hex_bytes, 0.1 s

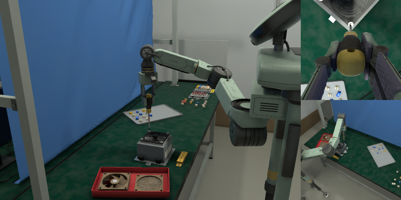R -18 443 1327, 0 100 0, -94 0 -35, 30. Base. Camera 712, -1 31 95, 100 2 0

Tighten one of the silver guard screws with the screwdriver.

7FD8028057FE7FAA77D3A800800800
